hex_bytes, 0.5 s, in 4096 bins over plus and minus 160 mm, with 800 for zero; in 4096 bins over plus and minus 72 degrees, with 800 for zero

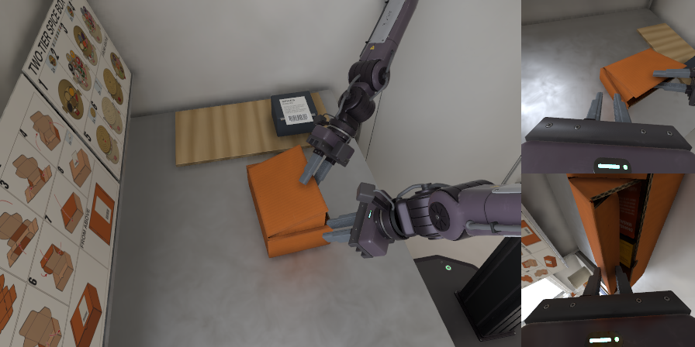R 79 678 563, -55 56 -62, 63 76 13, 25. L 108 633 399, -65 70 31, 37 -7 93, 20. Base. Camera 1653, -4 75 66, 100 5 0

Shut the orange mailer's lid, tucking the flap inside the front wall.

7DD8D17C371A7FE8908369F97D59A4669733A54E6E800800800
